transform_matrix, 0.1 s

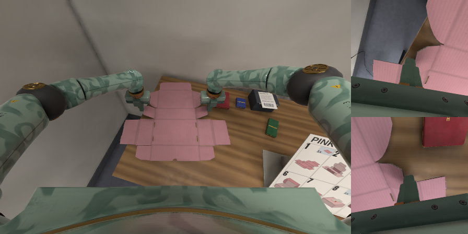R 535 -182 857, 0 -6 -100, -1 -100 6, 0. L 537 185 856, 0 4 -100, 0 -100 -4, 0. Base. Head 0 57. Camera 111 0 1436, 54 0 -84, 0 -100 0
right matrix: 1.000 -0.012 0.003 0.535 -0.012 -0.998 -0.057 -0.182 0.004 0.057 -0.998 0.857; gripper: 0.000
left matrix: 1.000 -0.005 0.004 0.537 -0.005 -0.999 0.041 0.185 0.004 -0.041 -0.999 0.856; gripper: 0.000
base: 0.000 0.000 0.000
head: 0.002 1.000

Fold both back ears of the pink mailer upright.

right matrix: 1.000 -0.012 0.003 0.535 -0.012 -0.996 0.091 -0.198 0.002 -0.091 -0.996 0.833
left matrix: 1.000 -0.005 0.004 0.537 -0.004 -0.995 -0.098 0.202 0.004 0.098 -0.995 0.834
head: 0.004 1.000
